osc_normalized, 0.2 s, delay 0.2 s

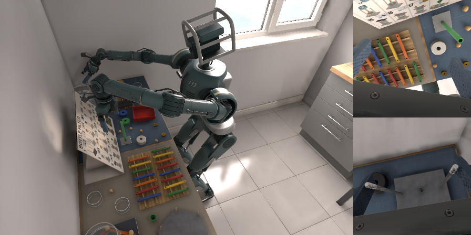R 675 -523 141, 71 1 -71, 2 -100 0, 110. L 541 109 269, 0 0 -100, -50 -87 0, 110. Base. Camera 496 884 979, -24 -68 -69, -95 32 2

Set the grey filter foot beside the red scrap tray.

[0.000, 0.003, -0.001, 0.000, 0.000, 0.000, -0.63, 0.000, 0.000, 0.000, 0.000, 0.000, 0.000, -1.00, 0.000, 0.000, 0.000]
